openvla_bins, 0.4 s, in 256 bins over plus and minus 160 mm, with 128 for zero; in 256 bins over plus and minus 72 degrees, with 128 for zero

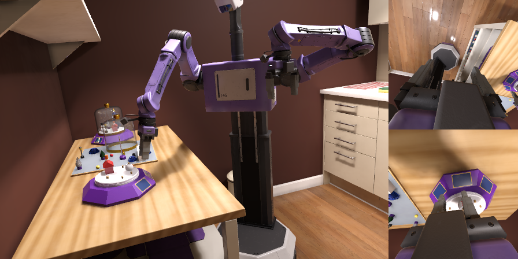R -205 102 1124, -11 98 16, 38 19 -91, 40. L 328 -133 1025, 10 96 24, -93 18 -32, 94. Base. Camera 459, -10 -96 -24

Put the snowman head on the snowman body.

130 128 130 128 128 128 109 128 128 128 128 128 128 255 128 128 128
